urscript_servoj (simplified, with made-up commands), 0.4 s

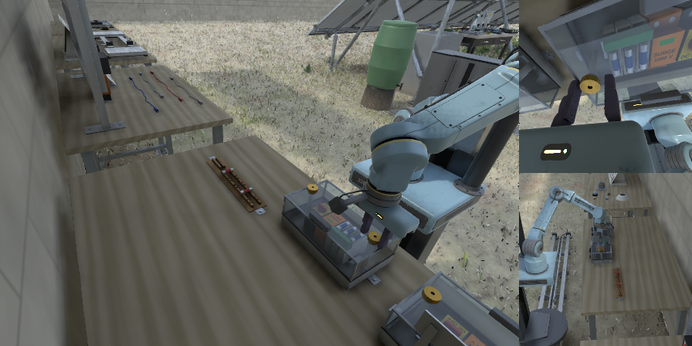R joints -64 48 -63 102 27 73 147, 519 209 108, -1 -1 -100, -5 -100 1, 36. Torso joints 508. Base. Camera 954 437 524, -46 -69 -56, -85 53 5
servoj([-1.1226, 0.8317, -1.0962, 1.7809, 0.4738, 1.2778, 2.5643])
rq_move(129)
set_torso([0.508])
set_base([0.000, 0.000, 0.0000])

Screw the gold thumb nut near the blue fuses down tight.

servoj([-0.9593, 0.7218, -0.8109, 1.7238, 0.3007, 1.1492, 1.8699])
set_base([0.000, 0.000, -0.0002])
